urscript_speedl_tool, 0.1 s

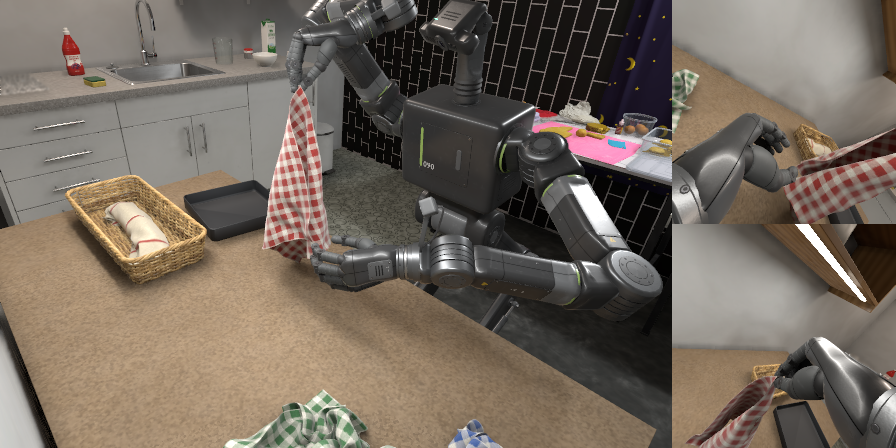R -61 175 803, -36 91 -20, -93 -37 -3, 0, tips 16 43 125, 21 54 126, 5 45 124, -12 47 121, -28 49 110. L -1 426 663, -64 17 75, 75 -8 65, 30, tips 15 -24 124, 21 -69 125, 4 -69 125, -12 -70 122, -28 -72 109. Base. Camera 603, 2 50 87, 100 -4 0

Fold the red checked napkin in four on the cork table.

speedl(in_tool([0.000, 0.000, 0.000, 0.00, 0.00, 0.00]), a=5) # right
rq_move(255) # right
set_thumb([0.000, 0.000, 0.000]) # right
set_index([0.000, 0.000, 0.000]) # right
set_middle([0.000, 0.000, 0.000]) # right
set_ring([0.000, 0.000, 0.000]) # right
set_little([0.000, 0.000, 0.000]) # right
speedl(in_tool([0.009, -0.006, 0.056, -0.09, -0.02, 0.02]), a=5) # left
rq_move(176) # left
set_thumb([0.000, 0.000, 0.000]) # left
set_index([0.000, 0.000, 0.000]) # left
set_middle([0.000, 0.000, 0.000]) # left
set_ring([0.000, 0.000, 0.000]) # left
set_little([0.000, 0.000, 0.000]) # left
set_base([0.000, 0.000, 0.00])
